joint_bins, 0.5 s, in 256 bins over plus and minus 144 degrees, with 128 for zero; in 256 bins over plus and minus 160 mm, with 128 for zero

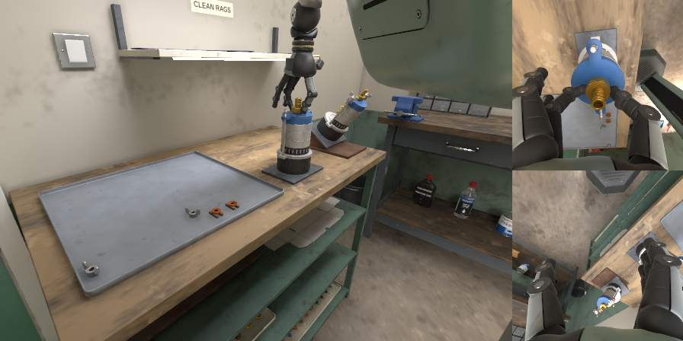R joints 141 36 -123 121 -69 34 79, 449 -185 362, 0 0 -100, 0 100 0, 126, tips 0 -75 145, 23 74 147, 0 74 147, -23 74 147. L joints 117 5 -137 78 -51 34 -160, 618 81 213, -1 1 -100, -81 -58 0, 32, tips 0 26 145, 23 -78 144, 0 -23 146, -23 -78 145. Torso joints 832. Base. Camera -153 219 343, 92 -2 -40, -2 -100 2

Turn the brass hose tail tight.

128 128 128 128 128 128 128 255 128 128 128 128 128 128 128 128 128 128 128 128 126 129 132 126 122 126 146 72 128 136 130 128 128 128 128 117 131 128 128 128 128 128 128 128
